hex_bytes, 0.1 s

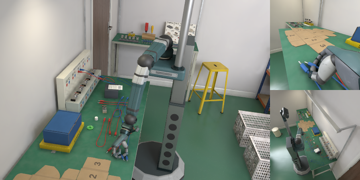R 5 1027 1081, 27 81 -52, -89 0 -46, 2, tips 19 32 107, 19 53 109, 7 43 71. Base. Camera 1824, 4 47 88, 100 -8 0

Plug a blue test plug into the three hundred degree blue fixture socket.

8248037D1800800800FFF8008008008017F37F3800800800800800800
